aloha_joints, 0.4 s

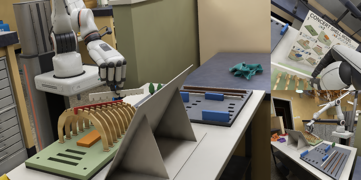R joints 27 12 112 21 28 -52, 611 -214 186, -3 -2 -100, 99 -10 -3, 0, tips 21 55 176, 23 77 178, 9 64 89, -14 60 80, -31 59 72. Torso joints 484. Base. Camera 1503 -1082 575, -64 70 -31, 76 65 -10
[0.472, 0.217, 1.955, 0.365, 0.491, -0.901, 0.00, 0.021, 0.055, 0.176, 0.023, 0.077, 0.178, 0.009, 0.064, 0.089, -0.014, 0.060, 0.080, -0.031, 0.059, 0.072, 0.484, 0.000, 0.000, 0.000]

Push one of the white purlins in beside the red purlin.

[0.597, 0.301, 1.854, 0.475, 0.625, -1.302, 0.00, 0.022, 0.065, 0.173, 0.025, 0.068, 0.175, 0.009, 0.064, 0.089, -0.014, 0.060, 0.080, -0.030, 0.059, 0.073, 0.484, 0.000, 0.000, 0.000]
